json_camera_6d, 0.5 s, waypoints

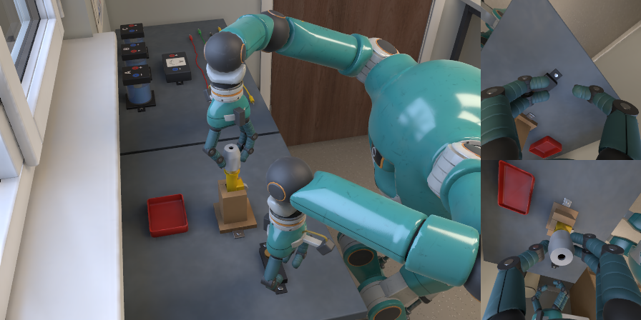R -20 -7 967, 3 79 62, 80 -39 45, 28, tips 0 -24 145, 12 22 146, -12 22 147. L 82 209 860, 3 76 65, -54 56 -63, 31, tips 0 25 130, 12 -23 131, -12 -24 131. Base. Camera 779, -2 -78 -63
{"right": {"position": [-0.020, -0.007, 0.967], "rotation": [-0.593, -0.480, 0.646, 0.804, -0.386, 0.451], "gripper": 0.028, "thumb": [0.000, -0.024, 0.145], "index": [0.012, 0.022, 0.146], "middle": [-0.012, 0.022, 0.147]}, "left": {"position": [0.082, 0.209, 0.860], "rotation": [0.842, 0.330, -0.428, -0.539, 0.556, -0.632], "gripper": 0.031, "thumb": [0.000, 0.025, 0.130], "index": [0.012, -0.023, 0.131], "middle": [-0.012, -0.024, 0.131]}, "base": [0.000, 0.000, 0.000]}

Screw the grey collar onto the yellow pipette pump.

{"right": {"position": [-0.019, -0.002, 0.971], "rotation": [-0.593, -0.480, 0.647, 0.804, -0.387, 0.451], "gripper": 0.014, "thumb": [0.000, -0.004, 0.138], "index": [0.012, 0.008, 0.141], "middle": [-0.012, 0.006, 0.142]}, "left": {"position": [0.082, 0.209, 0.860], "rotation": [0.841, 0.330, -0.428, -0.539, 0.556, -0.632], "gripper": 0.031, "thumb": [0.000, 0.025, 0.130], "index": [0.012, -0.023, 0.131], "middle": [-0.012, -0.024, 0.131]}, "base": [-0.001, 0.000, 0.000]}
